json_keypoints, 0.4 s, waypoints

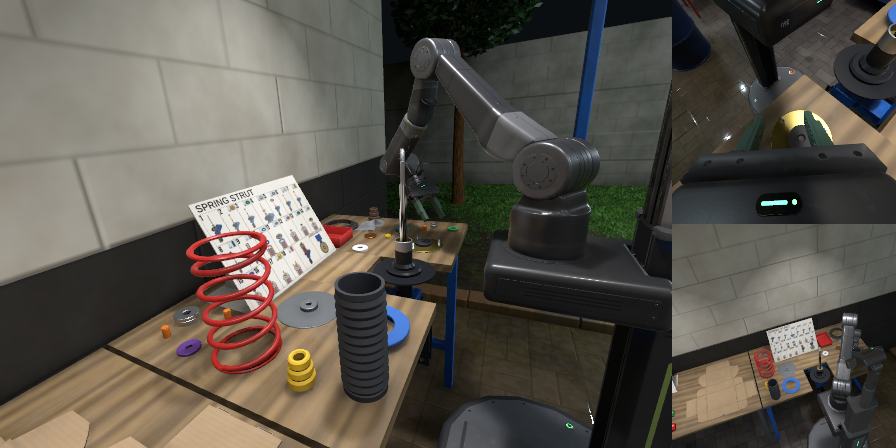R 360 -242 104, -55 44 -71, 62 79 1, 56. Base. Camera 128 794 418, 49 -82 -30, -87 -49 -8
{"arm": {"points": [426.5, -295.0, 188.5, 336.8, -271.7, 103.3, 383.8, -212.1, 103.9]}, "base": [0.0, 0.0, 0.000]}

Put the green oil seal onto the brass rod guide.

{"arm": {"points": [435.4, -371.3, 165.4, 344.7, -392.5, 80.8, 359.2, -318.0, 80.6]}, "base": [0.1, 0.0, 0.000]}
